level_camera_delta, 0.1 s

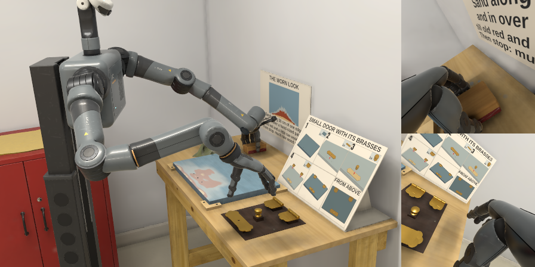R 116 607 1208, 0 100 0, 98 0 21, 96, tips 17 -13 122, 29 106 123, 6 107 125, -18 107 121. L 218 779 2010, 13 99 5, 33 1 -94, 47, tips 16 -12 123, 26 -75 124, 6 -76 125, -15 -75 121. Camera 803, -2 33 94, 100 5 0

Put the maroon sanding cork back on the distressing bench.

R501500501t500500500r500500500 L500502500500500500485t503467493i499517497m500510497r500505499
